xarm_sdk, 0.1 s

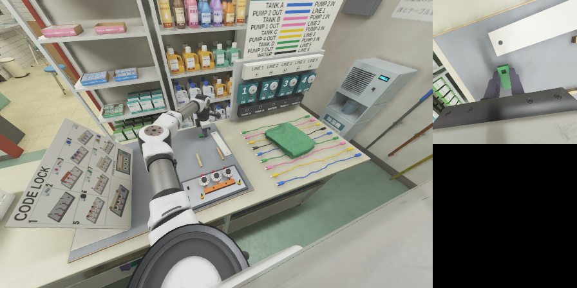R 875 -193 26, 1 0 -100, -100 4 -1, 21. Base. Camera 244 -29 630, 64 -24 -73, -36 -93 0
arm.set_servo_cartesian([874.7, -193.4, 25.7, -179.6, -0.1, -92.2])
arm.set_gripper_position(160)
base.move(0.0, 0.0, 0.0)

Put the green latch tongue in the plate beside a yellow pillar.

arm.set_servo_cartesian([873.3, -192.9, 49.7, -179.6, -0.1, -91.9])
arm.set_gripper_position(89)
base.move(0.0, 0.2, 0.0)
